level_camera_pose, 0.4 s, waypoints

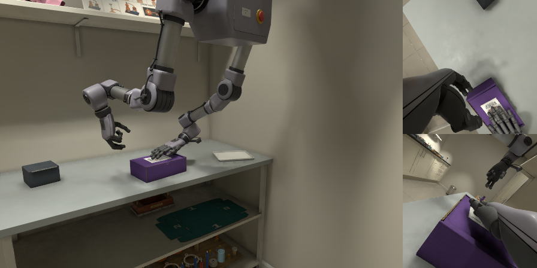R -160 423 1282, -25 94 -24, -69 -35 -63, 24, tips 55 104 75, 30 139 101, 5 146 109, -20 140 103, -44 122 86. L -335 259 1135, 65 50 57, 31 -86 41, 55, tips 15 -12 125, 24 -82 126, 5 -82 125, -11 -41 65, -27 -38 60. Base. Camera 461, 0 21 98, 100 0 0
R460606570475594476431465437024t500500500i500500500m500500500r500500500l500500500 L416565534565550557531414541055t500500500i500500500m500500500r500500500l500500500 B500500500

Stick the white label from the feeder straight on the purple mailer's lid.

R459611570476595478431467435029i501504496m500507493r499504496l500500501 L412554529566550557533413537088t500518500i502482500m500483500l500500499
